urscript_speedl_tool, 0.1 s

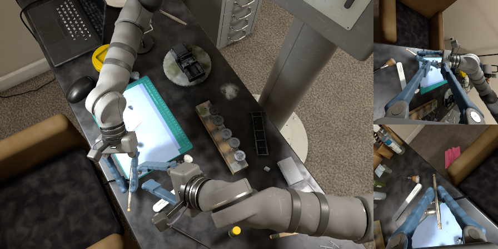R -163 911 199, 16 73 -67, -97 25 5, 9. L -91 743 186, -68 64 35, -21 -63 75, 30. Camera 955, 0 92 39, 100 0 0

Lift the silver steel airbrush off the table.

speedl(in_tool([0.018, -0.020, -0.030, 0.01, 0.03, 0.70]), a=5) # right
rq_move(245) # right
speedl(in_tool([-0.010, -0.004, 0.022, 0.00, 0.00, 0.00]), a=5) # left
rq_move(193) # left
